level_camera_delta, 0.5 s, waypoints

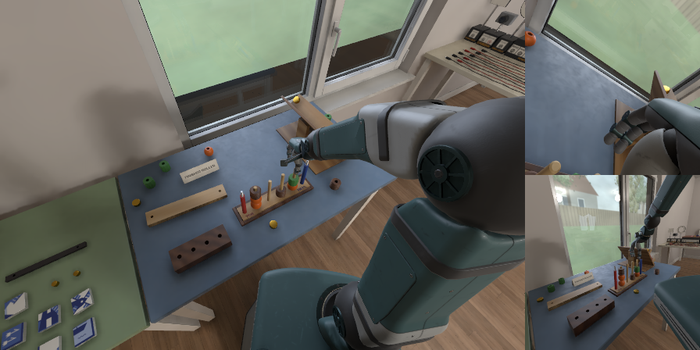R 108 579 468, 0 100 0, -14 0 99, 52, tips 15 13 124, 24 80 125, 6 80 125. Base. Camera 1530, 0 81 59, 100 0 0

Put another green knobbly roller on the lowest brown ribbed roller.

R318500537505463501501t500500500m500500500 B500500500
